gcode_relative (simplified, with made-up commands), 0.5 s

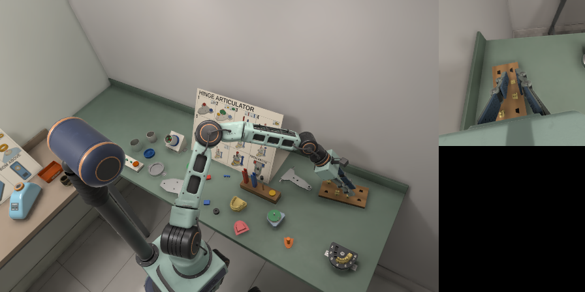R 636 -248 85, 26 -54 -80, -90 -44 0, 22. Base. Camera -72 -551 1191, 36 58 -73, 72 -67 -18

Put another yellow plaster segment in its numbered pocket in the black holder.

G91 G1 X2.7 Y2.2 Z-12.2 A-0.2 B0.0 C-0.5 S21.6
